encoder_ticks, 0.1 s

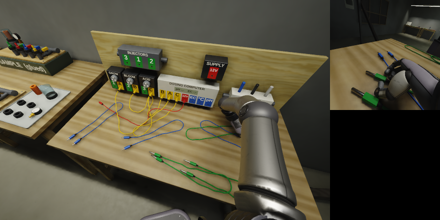R joints 100 35 9 52 123 87 17, 407 -510 5, -9 -61 -79, -99 14 0, 14, tips 14 21 90, 14 58 92, 5 36 62, -8 34 56. Torso joints 711. Base. Head -12 48. Camera 128 -19 602, 66 -14 -74, -21 -98 0
3180,2451,2155,2642,3443,3033,2246,14,14,21,90,14,58,92,5,36,62,-8,34,56,711,0,0,2048,1912,2593

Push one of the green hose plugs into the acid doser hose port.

3171,2450,2158,2635,3444,3030,2245,14,14,21,91,14,58,92,5,36,61,-8,34,56,711,0,0,2048,1912,2593
